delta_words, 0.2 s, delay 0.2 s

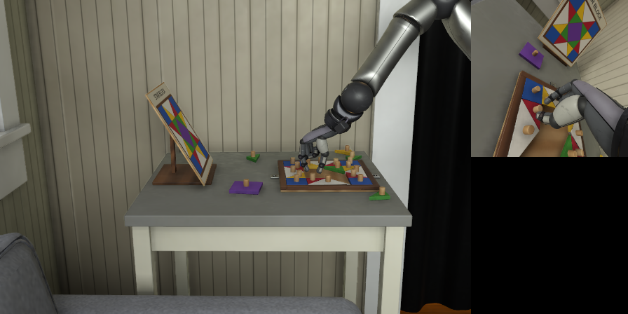R 179 361 1201, 0 100 0, -85 0 53, 10, tips 13 24 105, 13 55 105, 6 37 53, -8 36 47. Base. Camera 406, -1 27 96, 100 2 0

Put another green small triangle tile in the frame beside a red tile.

R right 45 up 17 away 71 cw 7 open 5t500496500i500503500m500499509r500498507
